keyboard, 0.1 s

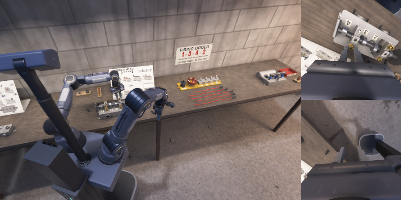R 51 852 746, 0 100 0, -27 0 -96, 40. L -289 894 1008, 0 100 0, -83 0 -56, 19. Base. Camera 1037, -1 68 73, 100 2 0

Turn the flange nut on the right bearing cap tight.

L> x19
